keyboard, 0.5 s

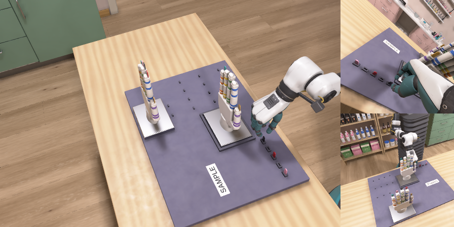R 214 873 646, 0 100 0, -94 0 -33, 6, tips 15 32 125, 15 62 125, 7 43 75, -10 40 66, -22 39 60. Base. Camera 1783, -7 76 65, 100 9 0

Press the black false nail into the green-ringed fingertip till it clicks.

> f15 s1
